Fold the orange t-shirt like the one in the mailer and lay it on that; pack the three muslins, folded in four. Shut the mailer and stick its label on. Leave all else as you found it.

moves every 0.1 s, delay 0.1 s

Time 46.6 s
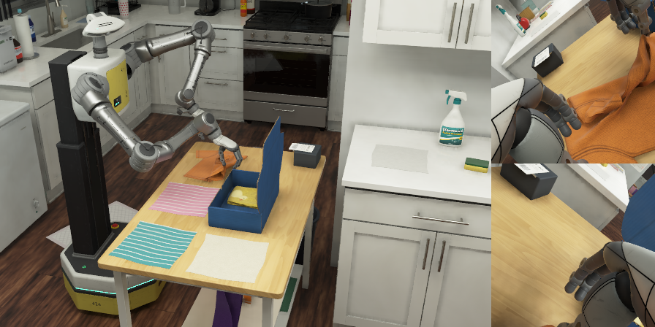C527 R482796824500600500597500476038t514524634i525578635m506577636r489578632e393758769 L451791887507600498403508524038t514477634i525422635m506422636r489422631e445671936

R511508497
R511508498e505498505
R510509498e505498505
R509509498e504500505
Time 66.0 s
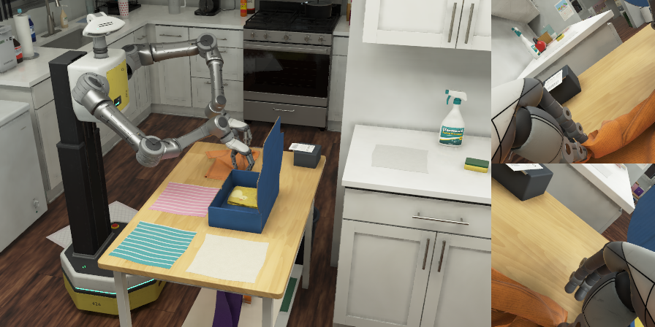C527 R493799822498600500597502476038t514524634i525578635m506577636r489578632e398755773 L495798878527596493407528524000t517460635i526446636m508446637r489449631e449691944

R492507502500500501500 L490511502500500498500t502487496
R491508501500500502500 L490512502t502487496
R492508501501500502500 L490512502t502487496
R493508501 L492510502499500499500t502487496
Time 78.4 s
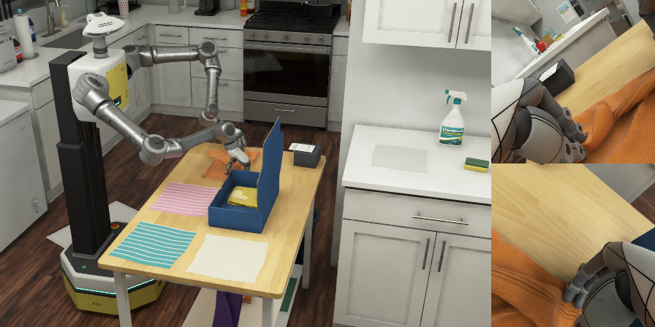C527 R489810824475597506594526476047t510500635i524562634m506564633r489569632e401755778 L490806879530595492408531524000t517460635i526446636m508446637r489449631e449699945

Rt500501499 Lt502487496
R498501500t501503499 Lt502487496
R498501500t501504499 Lt502487496
Rt501505499 Lt502487496
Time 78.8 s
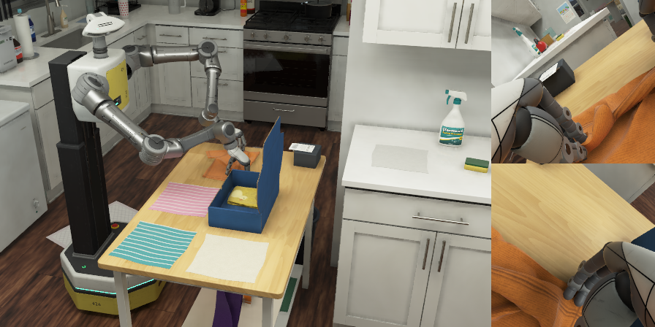C527 R488809824475597506594526476044t511507635i524568634m506568633r489574631e401755778 L490806879530595492408531524000t517460635i526446636m508446637r489449631e449699945

Rt501506500 Lt502487496
Rt501508500 Lt502487496
Rt501509500 Lt502487496
Rt501509500 Lt502487496
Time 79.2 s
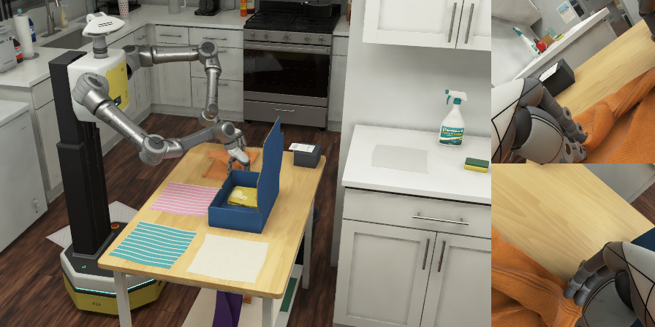C527 R488809824475597506594526476036t513516634i525569634m506569634r489574631e401755778 L490806879530595492408531524000t517460635i526446636m508446637r489449631e449699945

Rt501508500 Lt502487496
Rt501504500m500503502 Lt502487496
Rt501512498i500498500m500499501r500496500 Lt502487496
R499501500t502521494i499492498m500496499r500493500 Lt502487496
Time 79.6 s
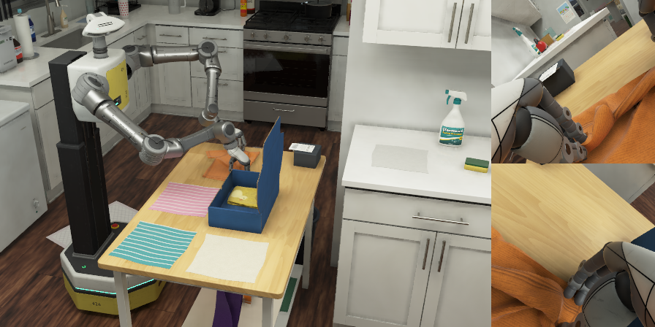C527 R488809824475597506594526476028t514525634i525569634m506569634r489574631e401755778 L490806879530595492408531524000t517460635i526446636m508446637r489449631e449699945

R499499499500500500500t501518496i499493499m500496500r500492500 Lt502487496
R499496499499500498500t500505499i500497500r500493500 L500498501t502487496
R499492498499500496500t498496502r500495500 L500497501t502487496
R500489498499500495500t498494502i501501501r500496500e500496495 L500497501t502487496
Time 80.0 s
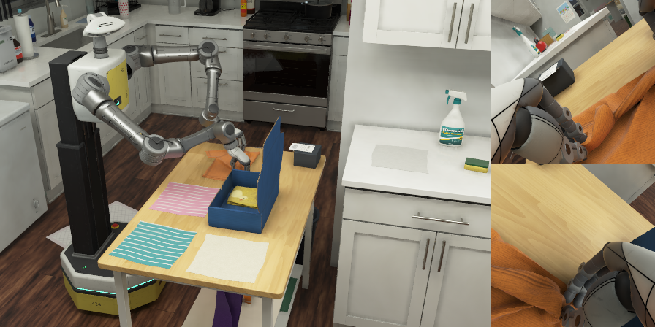C527 R489808824477597506594524476006t517541631i524562633m506565634r489565632e401755777 L491806879530595492408531523000t517460635i526446636m508446637r489449631e449698945

R501488497499500495500t498495502i500501501m500500501r500497500 L500497501t502487496
R501487498499500495500t499496501i500501501 L501497501t502487496
R501488497499500495500t499493501i500509501m500507501r500509499 L501497501t502487496
R501489498499500495500t499492501i501510501m500509501r500509499 L501497501t502487496
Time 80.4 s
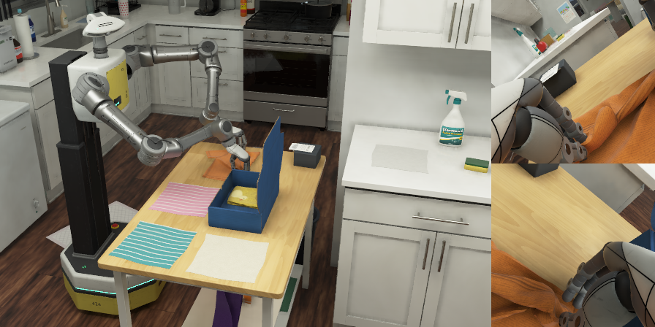C527 R490804823484599504596516476014t516535633i524564635m506565635r489561632e400754774 L491805879530595492408531523000t517460635i526446636m508446637r489449631e449698945

R501491498499500496500r500510500 L500498501t502487496
R500493499499500497500r500506501 Lt502487496
Ri500501500 Lt502487496
L499499500t502487496
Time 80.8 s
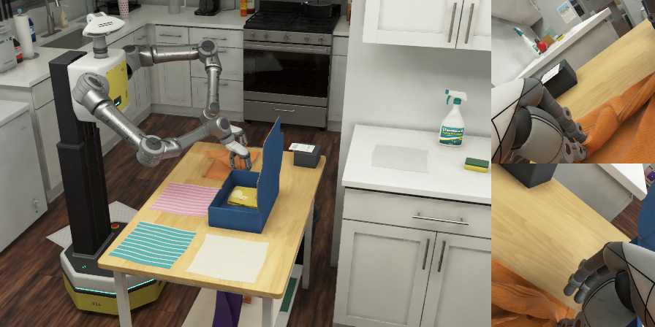C527 R491801822490599503596511475030t515528634i525574635m506574636r489573632e399754773 L492805880530595492408531524000t517460635i526446636m508446637r489449631e449697946

Lt502487496
Lt502487496
L499499501t502487496
R498499498 L500499502t502487496
R498498497 L500499503t502487496
R498498496 L500499504t502487496
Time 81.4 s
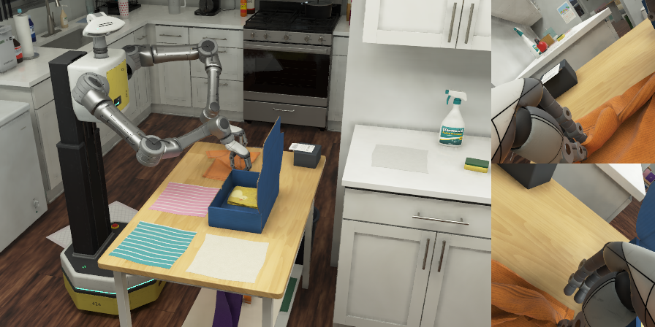C527 R490801821490599503596511475030t515527634i525574635m506574636r489574632e399754772 L492805880530595492408531524000t517460635i526446636m508446637r489449631e449697946

R498498496 L500499504t502487496
R498498495 L500499504t502487496
R498498496 L500499504t502487496
L499499503t502487496
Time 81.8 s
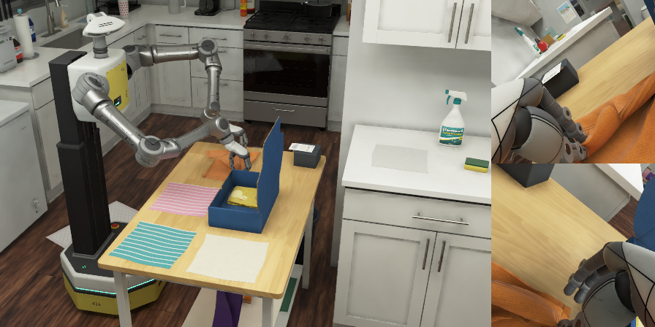C527 R490800819490599503596511475030t515527634i525574635m506574636r489574632e398754771 L492804882530595492408531524000t517460635i526446636m508446637r489449631e449697948

R499499499 Lt502487496
Lt502487496
Lt502487496
Lt502487496
R500498500501500500500 Lt502487496
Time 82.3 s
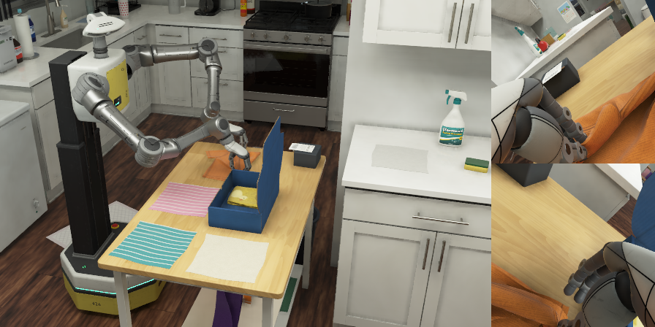C527 R490800819490599503596511475030t515527634i525574635m506574636r489574632e398754771 L492804882530595492408531524000t517460635i526446636m508446637r489449631e449697948

R501496500 L500499501t502487496
R501494499502500499500 L501499502t502487496
R501494498503500499500 Lt502487496
R502494497504500499500 L500499502t502487496
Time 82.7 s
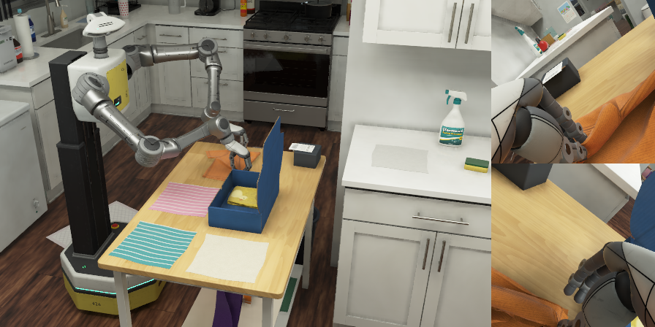C527 R491799819490599506596511476030t515527634i525574635m506574636r489574632e398753770 L493804883530595492408531523000t517460635i526446636m508446637r489449631e449697948

R502493497504500499500 L500499502t502487496
R502493498504500499500 L501499502t502487496
R503493498504500498500t500501500 L501499502t502487496
R502493497504500499500 L501499503t502487496
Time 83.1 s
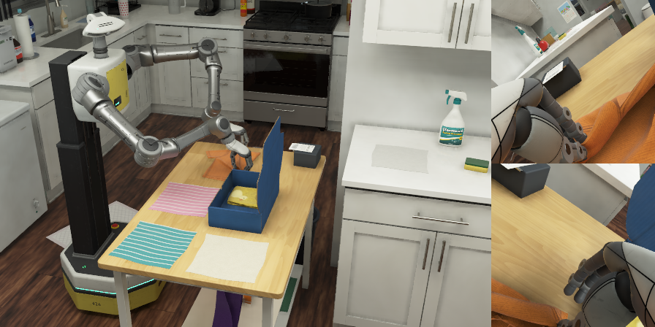C527 R493796818492599512597511476030t515527634i525574635m506574636r489574632e397753769 L493804883530595492408531524000t517460635i526446636m508446637r489449631e448697949

R501494498504500499500 Lt502487496e500504502
R501495499 L500499502t502487496e499507507
R501496499502500499500 Lt502487496e499508507
L500499501t502487496
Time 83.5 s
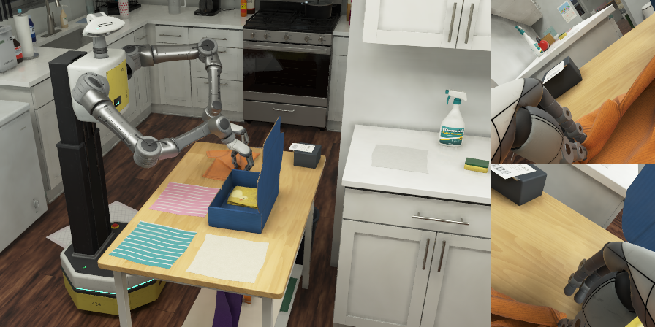C527 R493794817493598516597511477030t515528634i525574635m506574636r489574632e397753768 L494805884530595492408531524000t517460635i526446636m508446637r489449631e448698951

Lt502487496
L499499500t502487496
Lt502487496
Rt500499500 Lt502487496
Lt502487496
Lt502487496
Lt502487496
Lt502487496
Lt502487496
Lt502487496
Rt500501500 L499499501t502487496
L500499502t502487496
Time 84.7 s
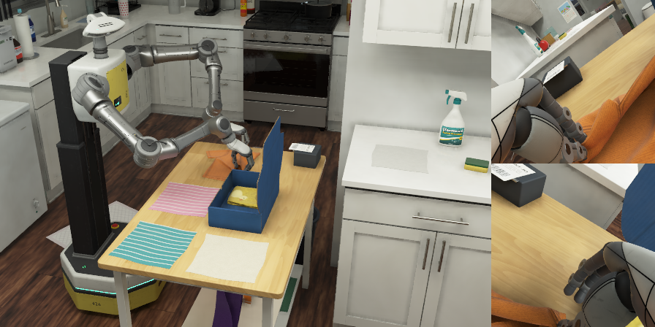C527 R494794817493598516597511477030t515527634i525574635m506574636r489574632e396753768 L494804884530595492408531524000t517460635i526446636m508446637r489449631e448698952

R499499500501500500500 L501499503t502487496
R499499499502500500500 L501499504500500501500t502487496
R499498499502500499500 L502499505t502487496
R499498499502500499500 L503499505501500502500t502487496
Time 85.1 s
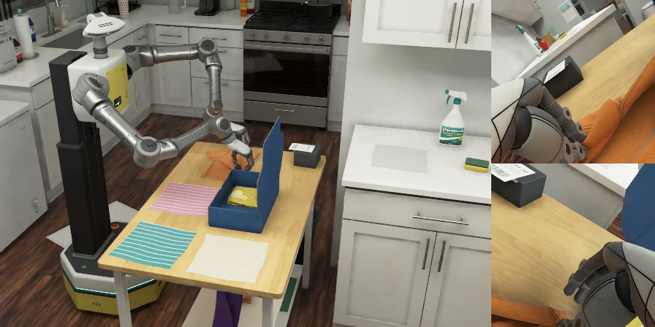C527 R494794817493598518597511477030t515528634i525574635m506574636r489574632e396753767 L495804885529595492408530523000t517460635i526446636m508446637r489449631e448698953

R498498500502500499500 L503499506t502487496
R499499499503500499500 L503499506501500501500t502487496
R499498499503500499500 L503499506500500502500t502487496
Rt500499500 L503498506t502487496
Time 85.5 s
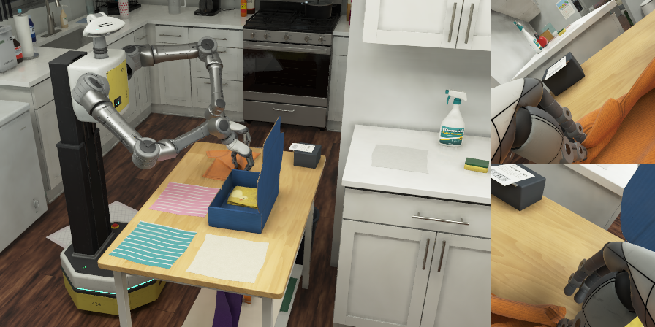C527 R494794817494598522597511477029t515528634i525574635m506574636r489574632e395754767 L496805888527596493407528524000t517460635i526446636m508446637r489449631e447697954

R499498499502500500500 L503498506500500501500t502487496
R499498499503500499500 L503499506501500501500t502487496
L502499506501500501500t502487496
L501500505501500501500t502487496
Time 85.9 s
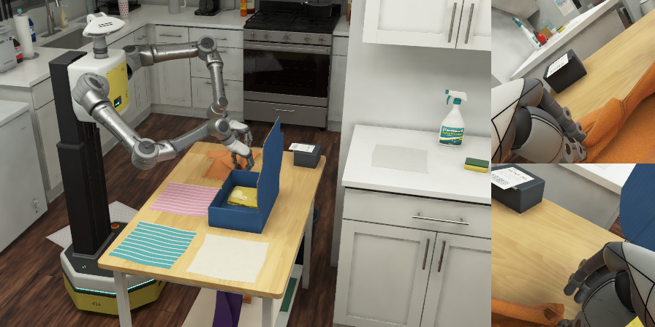C527 R494794818495597525597510477030t515527634i525574635m506574636r489574632e394755766 L498804890525597493406526524000t517460635i526446636m508446637r489449631e447695955

R498499499501499500500 L501500504t502487496
Lt502487496
R499498498 Lt502487496
R499498498 Lt502487496
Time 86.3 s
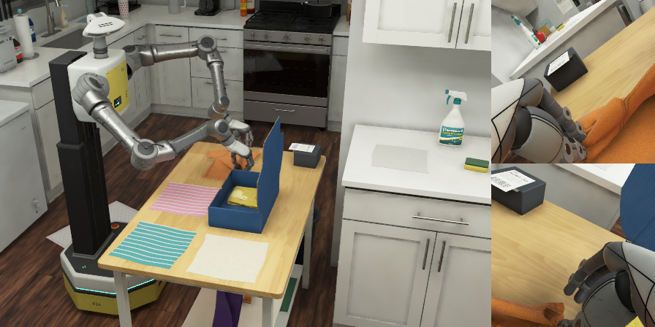C527 R494794818495596526597511478030t515527634i525574635m506574636r489574632e394755766 L498804891524597494406525524000t517460635i526446636m508446637r489449631e447695955

Lt502487496
R499499498500500500500 Lt502487496
Rt500500499 Lt502487496
R499498499t501503500i500497500m500496500r500496500 L498500500t502487496
R500499500498500500500t501504500i500495500m500494499r500494500 L497500498t502487496
R501499501496500500500i500495500m500494499r500494500 L495500496t502487496
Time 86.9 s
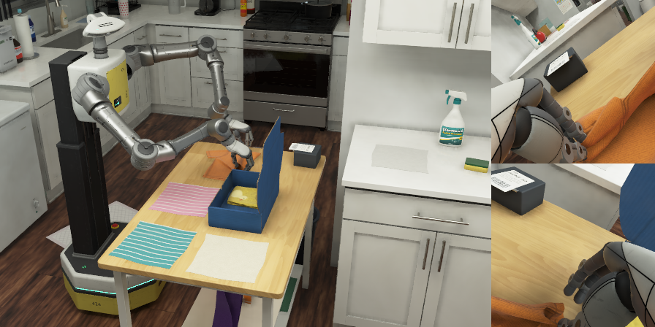C527 R494794818495597525597510478024t515530634i525571635m506570636r489571632e394755766 L498804890524597494406525524000t517460635i526446636m508446637r489449631e447695954

R502500502495500501500t501504500i500495500m500495500r500494500 L493500493t502487496
R503500503494500501500i500495500m500496500r500494500 L492501491500500499500t502487496
R504500504493500501500t501504500i500495500m500495500r500494500e511492509 L491501489t502487496
R503500504493500501500t501504500i500495500m500495500r500494499 L491500488499500499500t502487496
